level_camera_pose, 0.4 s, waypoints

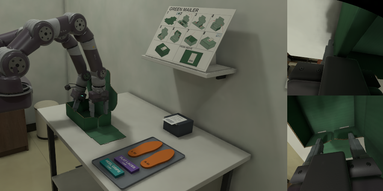R -208 545 1230, 1 100 0, 81 -1 59, 67. L -388 607 1390, -28 94 -21, 60 0 -80, 13. Base. Camera 632, 2 33 94, 100 -5 0
R448636558501600500581499559067 L403652598472594479560500420013 B500500500

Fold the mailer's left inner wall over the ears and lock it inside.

R448639557499600499581502559069 L403656597471593477560499420012
